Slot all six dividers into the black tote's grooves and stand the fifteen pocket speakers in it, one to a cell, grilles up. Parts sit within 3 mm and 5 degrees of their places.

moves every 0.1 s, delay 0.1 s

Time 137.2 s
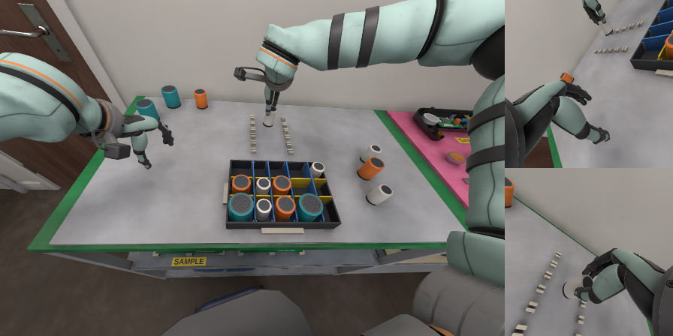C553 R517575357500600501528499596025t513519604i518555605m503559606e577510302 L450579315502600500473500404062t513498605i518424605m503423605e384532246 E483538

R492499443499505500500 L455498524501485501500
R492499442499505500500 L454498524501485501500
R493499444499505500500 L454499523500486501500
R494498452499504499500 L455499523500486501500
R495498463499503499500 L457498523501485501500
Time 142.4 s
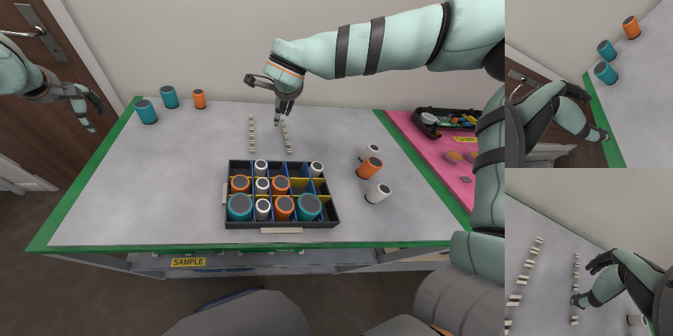C553 R527579357500600500547500588052t513507604i518571606m503572606e579511302 L406579338500600500521500402062t513498605i518424605m503423605e383535245 E483538

B500508447
B500509438
B500510431
B500511428
B500511428
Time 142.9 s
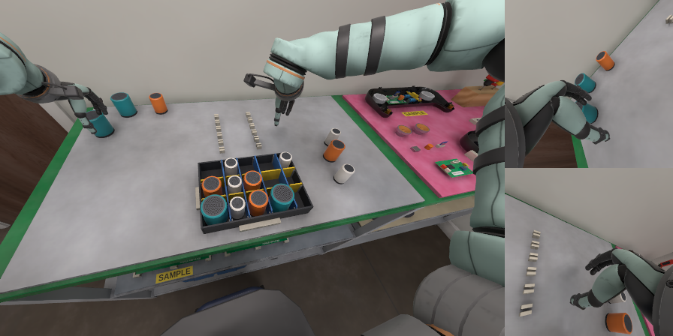C553 R527579357500600500547500588052t513507604i518571606m503572606e579511302 L406579338500600500521500402062t513498605i518424605m503423605e383535245 E483538

B500510432
B500509438
B500508447
B500506459
B500504473
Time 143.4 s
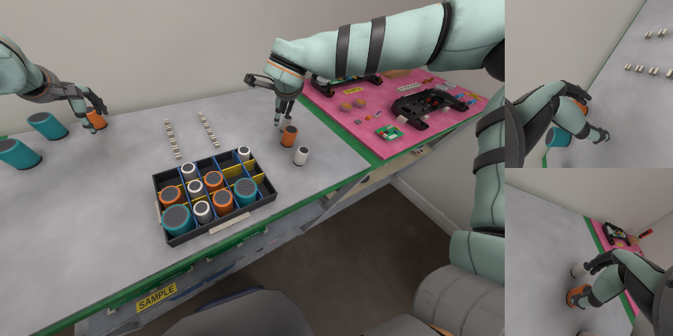C553 R527579357500600500547500588052t513507604i518571606m503572606e579511302 L406579338500600500521500402062t513498605i518424605m503423605e383535245 E483538

B500502488
hold
hold
L487498499500499500500 B500500500
L472498499500498500500
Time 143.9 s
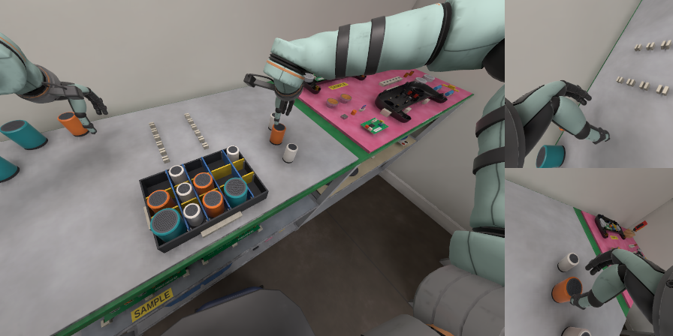C553 R527579357500600500547500588052t513507604i518571606m503572606e579511302 L406579338500600500521500402062t513498605i518424605m503423605e383535245 E483538

L461499499500497500500
L455499499500496500500
L452499499500495500500
L452498500501496501500
L452498500501496501500
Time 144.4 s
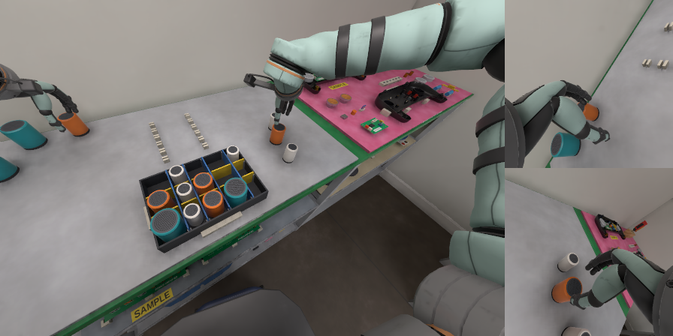C553 R527579357500600500547500588052t513507604i518571606m503572606e579511302 L385579338501600500527500404062t513498605i518424605m503423605e380537242 E483538

L452498499500495500500
L452499499500496500500
L454498500500496501500
L461498499500496501500
L472499499500497501500
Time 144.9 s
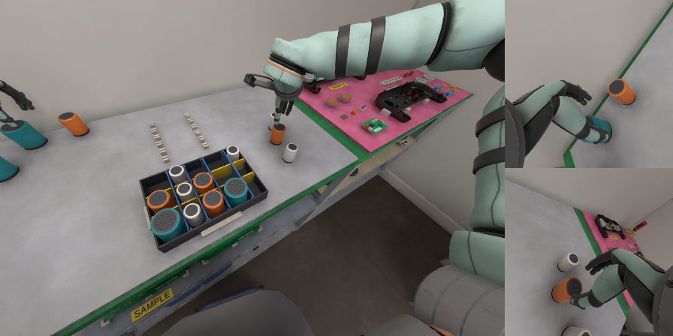C553 R527579357500600500547500588052t513507604i518571606m503572606e579511302 L358579338501600500534499406062t513498605i518424605m503423605e381541244 E483538

L485498499
hold
hold
hold
hold
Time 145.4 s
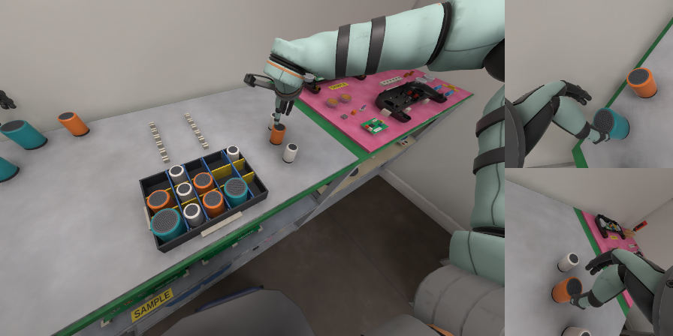C553 R527579357500600500547500588052t513507604i518571606m503572606e579511302 L350579338500600500537499407062t513498605i518424605m503423605e383542247 E483538

hold
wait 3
L502509496
L501519494501500500500t500497500i500502500m500503500e496507495
L500522495t500495500i500505500m500505500
L500519497
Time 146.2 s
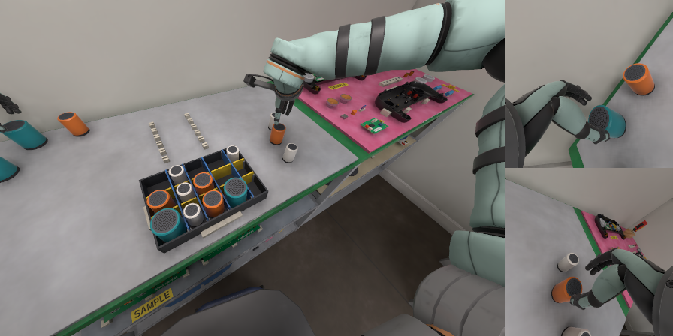C553 R527579357500600500547500588052t513507604i518571606m503572606e579511302 L350584337500600500537500407062t513498605i518424605m503424605e381543245 E483538

L502511498t500495500i500505500m500505500
L502502499t500496500i500505500m500505500
Lt500496500i500505500m500505500
Lt500501500i500499500m500502500
Lt500493500i500503500
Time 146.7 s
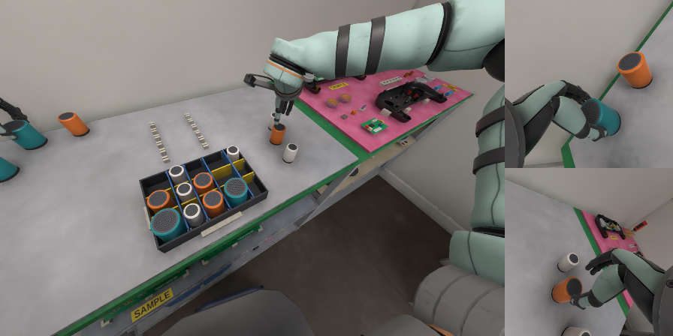C553 R527579357500600500547500588052t513507604i518571606m503572606e579511302 L350590337500600500537500407051t513494605i518430606m503431606e381545244 E483538

Lt501485499i499508499m501504499
Lt501479497i499513498m501506498
hold
Lt501480497i499513498m500508498
L502496498m500508499
L502489498
